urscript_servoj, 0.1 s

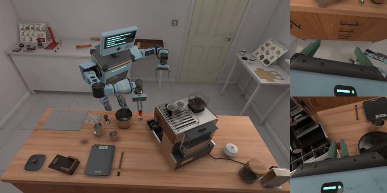R joints 122 20 -98 96 -133 103 108, 620 -148 172, 67 -47 -58, -59 -81 -3, 12. L joints 66 87 -29 128 -76 63 -16, 428 313 173, 43 -49 -76, -80 -60 -7, 110. Torso joints 445. Base. Camera 1264 -728 1075, -54 52 -66, 68 74 3
servoj([2.1346, 0.3496, -1.7041, 1.6702, -2.3241, 1.7932, 1.8814]) # right
rq_move(226) # right
servoj([1.1598, 1.5257, -0.5111, 2.2268, -1.3245, 1.0970, -0.2727]) # left
rq_move(0) # left
set_torso([0.445])
set_base([0.000, 0.000, 0.0000])

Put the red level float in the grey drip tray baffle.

servoj([2.0993, 0.2188, -1.7172, 1.5453, -2.3443, 1.7559, 1.8829]) # right
rq_move(255) # right
servoj([1.1607, 1.5271, -0.5099, 2.2270, -1.3217, 1.0962, -0.2735]) # left
